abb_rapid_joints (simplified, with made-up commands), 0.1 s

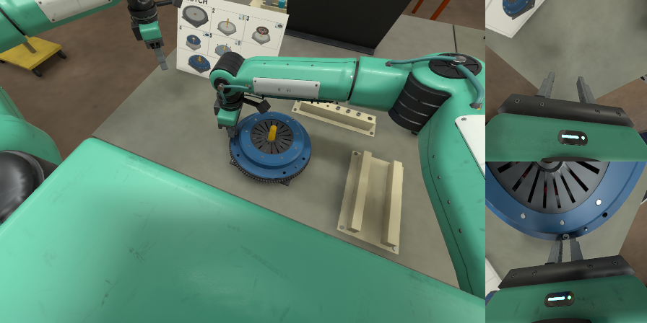R joints 88 -11 -101 83 -90 79 -7, 455 209 887, -1 1 -100, -98 -18 1, 16. L joints 96 73 -96 97 92 -90 -23, 551 494 991, -1 -1 -100, -73 -68 1, 46. Torso joints 627. Base. Camera 113 27 1399, 44 19 -88, 40 -92 0
T_ROB_R: MoveAbsJ [87.8,-10.7,-101.3,82.8,-90.3,78.6,-6.8], v10, fine, tool0;
T_ROB_R: g_MoveTo 15.7;
T_ROB_L: MoveAbsJ [96.4,73.2,-95.8,97.4,92.4,-90.3,-23.2], v10, fine, tool0;
T_ROB_L: g_MoveTo 45.9;
Set_torso [626.7];
Set_base [0.0,0.0,0.0];

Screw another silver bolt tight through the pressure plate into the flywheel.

T_ROB_R: MoveAbsJ [88.0,-11.0,-101.3,84.1,-90.7,78.3,-5.1], v80, fine, tool0;
T_ROB_R: g_MoveTo 15.0;
T_ROB_L: MoveAbsJ [96.4,73.1,-95.8,97.5,92.4,-90.4,-23.0], v40, fine, tool0;
Set_base [0.2,0.1,0.0];
